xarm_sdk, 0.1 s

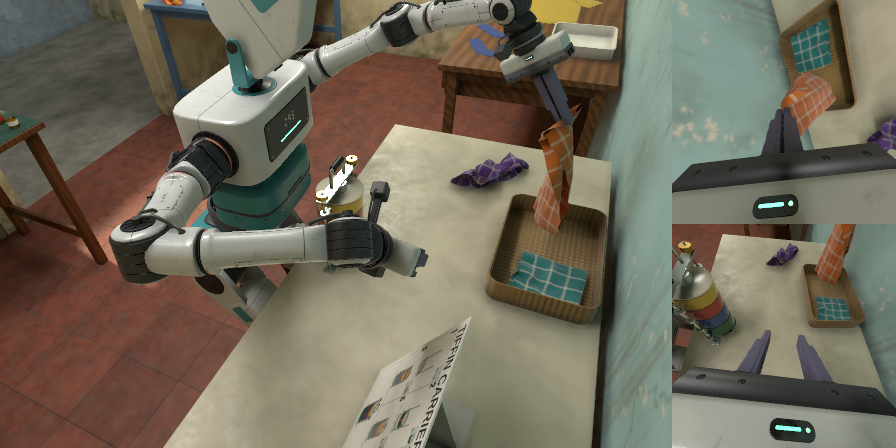R 507 -237 228, 14 69 -71, 98 -20 0, 49. L 728 145 339, 58 -14 -80, -78 19 -60, 3. Base. Camera 661 -837 855, -33 67 -66, 92 39 -6
right.set_servo_cartesian([506.7, -237.0, 228.0, -179.9, -45.0, 78.3])
right.set_gripper_position(328)
left.set_servo_cartesian([727.6, 145.0, 339.0, -143.3, 0.2, -103.8])
left.set_gripper_position(19)
base.move(0.0, 0.0, 0.0)

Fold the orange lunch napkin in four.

right.set_servo_cartesian([506.5, -236.9, 228.2, -179.9, -45.0, 78.4])
left.set_servo_cartesian([696.3, 146.6, 350.3, -145.8, 0.1, -105.8])
left.set_gripper_position(0)
